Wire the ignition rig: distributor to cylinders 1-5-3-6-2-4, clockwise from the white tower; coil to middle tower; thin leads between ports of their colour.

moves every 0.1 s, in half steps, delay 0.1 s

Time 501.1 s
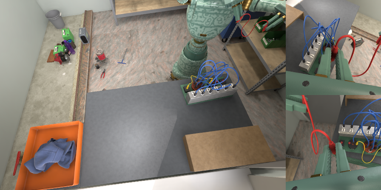C563 R627638435536573441415500448011e556633506 L651638415423556469463500593011e731656471

hold
R500518500 L496522499
R501540496 L491548494500500502500
R501562492498500500500 L482572489499500506500
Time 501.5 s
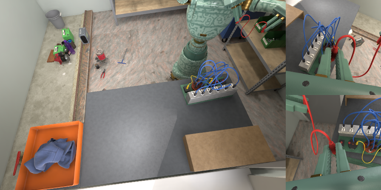C563 R627641435536572441415500448011e555634506 L650642415423556469463500593011e731657471

R504576490 L476588486497500506500
R504586489498500498500 L471600483497500508500
R504592487498500498500 L469608482497500508500
R503594484496500497500 L467612480497500508500
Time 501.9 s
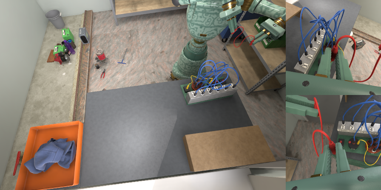C563 R628659432537571440415500448011e550643502 L644662411420551468463500593011e734669470

R503596484 L465612480497500508500
R504594487498500500500 L465612480496500510500
R502594486496500499500 L465612480496500510500
R502594486 L467610480497500508500
